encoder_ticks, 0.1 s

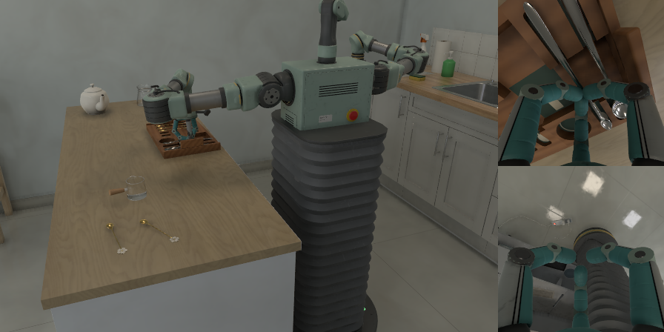R joints 93 67 -80 102 -132 129 -11, 450 -407 1085, -1 0 -100, -100 0 1, 17, tips 0 -16 133, 14 8 133, -15 8 132. L joints 12 85 -9 123 -134 126 173, 302 453 1003, -11 1 -99, -99 -5 11, 1, tips 0 11 132, 5 -3 132, -7 -4 132. Torso joints 421. Base. Camera -1277 743 1598, 86 -30 -41, -33 -94 -1
3108,2809,1140,3210,542,3515,1927,17,0,-16,133,14,8,133,-15,8,132,2187,3010,1943,3449,520,3479,4017,1,0,11,132,5,-3,132,-7,-4,132,421,0,0,2048

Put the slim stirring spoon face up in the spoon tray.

3107,2809,1140,3211,542,3514,1928,17,0,-16,133,14,8,133,-14,8,133,2176,3014,1949,3446,526,3469,4017,0,0,8,130,1,-1,129,-3,-2,129,421,0,0,2048
